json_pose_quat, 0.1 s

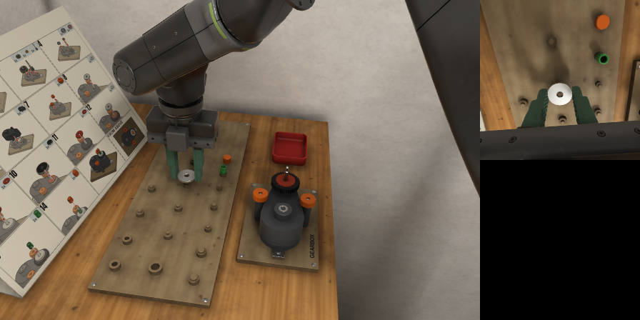R 642 117 34, 0 0 -100, -67 -74 0, 33. Camera 128 360 498, 65 -45 -61, -56 -83 2
{"arm": {"position": [0.642, 0.117, 0.034], "rotation": [0.001, 0.934, -0.358, 0.000], "gripper": 0.033}}

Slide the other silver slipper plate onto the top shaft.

{"arm": {"position": [0.630, 0.107, 0.068], "gripper": 0.024}}
